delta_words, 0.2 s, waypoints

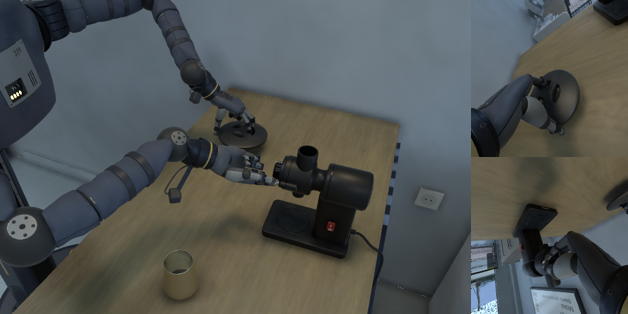R 82 550 621, 94 0 -35, 24 74 63, 0, tips 14 35 124, 16 57 125, 6 44 63, -10 42 56, -22 42 51. L 3 669 988, 8 100 -1, -99 8 7, 88, tips 15 8 124, 24 -95 125, 6 -97 126, -10 -42 56, -22 -42 51. Base. Camera 717, 1 61 79, 100 -1 0

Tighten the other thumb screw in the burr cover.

R down 1 tipaway 0 open 1t502509497i501493497m500500500r499500500l500500500 L right 0 close 15t500480503i500513501m497509500r500500500l501500500 B500500500
